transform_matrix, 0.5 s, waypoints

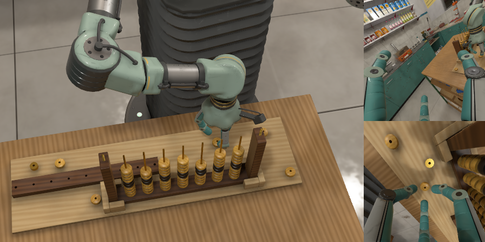R 433 -100 878, 0 0 -100, 38 -92 0, 34, tips 0 -25 147, 22 13 146, -22 12 146. L 463 328 1140, 67 -74 -7, -74 -67 -4, 142, tips 0 82 147, 71 -41 147, -71 -41 147. Camera 1042 -401 2013, -50 17 -85, 31 95 0
right matrix: 0.924 0.381 -0.001 0.433 0.381 -0.924 -0.002 -0.100 -0.002 0.001 -1.000 0.878; gripper: 0.034; thumb: 0.000 -0.025 0.147; index: 0.022 0.013 0.146; middle: -0.022 0.012 0.146
left matrix: 0.020 -0.738 0.674 0.463 -0.076 -0.673 -0.735 0.328 0.997 -0.037 -0.070 1.140; gripper: 0.142; thumb: 0.000 0.082 0.147; index: 0.071 -0.041 0.147; middle: -0.071 -0.041 0.147

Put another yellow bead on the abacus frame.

right matrix: 0.924 0.382 0.000 0.434 0.382 -0.924 0.001 -0.100 0.000 0.000 -1.000 0.842
left matrix: 0.020 -0.738 0.674 0.463 -0.077 -0.673 -0.735 0.328 0.997 -0.037 -0.070 1.140
